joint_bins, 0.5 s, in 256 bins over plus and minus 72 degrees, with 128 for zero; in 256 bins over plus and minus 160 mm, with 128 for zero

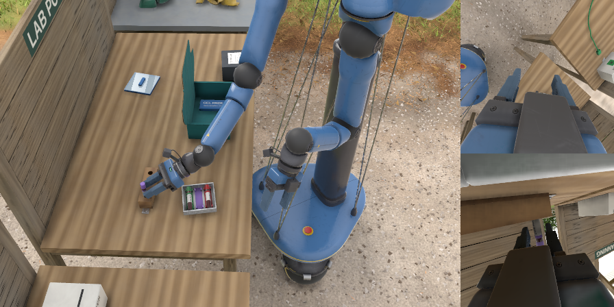R joints -32 30 44 -77 -35 -90, 715 40 69, 93 -7 -36, 8 100 1, 34. L joints 22 -10 136 0 -101 69, 404 346 163, 40 16 -90, 92 -1 40, 66. Torso joints 667. Base. Camera 874 1061 1346, -28 -60 -75, -90 44 -2

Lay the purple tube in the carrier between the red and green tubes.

128 128 127 127 128 129 27 128 128 128 128 128 128 178 128 128 128 128
